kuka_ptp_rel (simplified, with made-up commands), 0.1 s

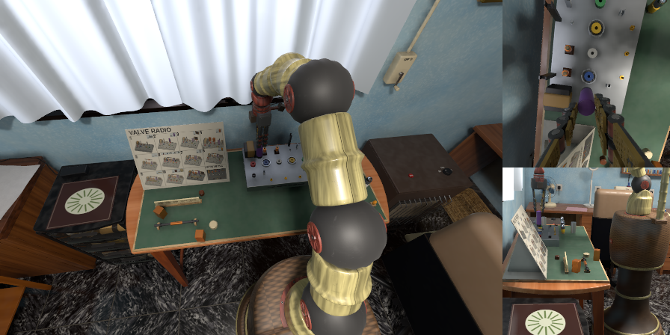R joints 1 25 23 79 0 54 -96, 679 -14 233, -1 0 -100, -100 -8 1, 28. Torso joints 263. Base. Camera 50 175 959, 56 -13 -82, -23 -97 0

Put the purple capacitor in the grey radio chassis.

PTP_REL {A1 1.97, A2 1.25, A3 -0.59, A4 -1.54, A5 -0.06, A6 1.04, A7 -5.85}
GRIP(20.2)
